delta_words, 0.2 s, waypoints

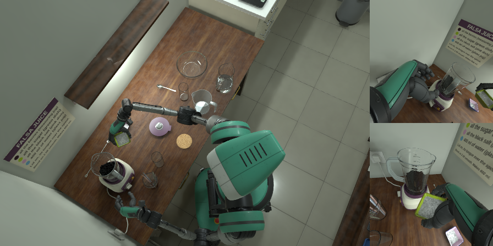R -406 1537 518, 18 91 -37, -91 1 -42, 68, tips 15 4 124, 21 88 125, 4 85 125, -12 84 122, -28 84 109. L -352 1461 201, -33 54 77, 92 0 40, 38, tips 15 -20 124, 21 -73 126, 4 -74 126, -13 -74 122, -28 -76 110. Base. Camera 1794, -4 93 37, 100 4 0

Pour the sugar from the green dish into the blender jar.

R left 12 up 51 near 7 tipaway 2 cw 1 tipleft 1 close 15t500519500i500489500m500494499r500497500l500500500 L right 0t500500500r500500500l500500500 B500500500
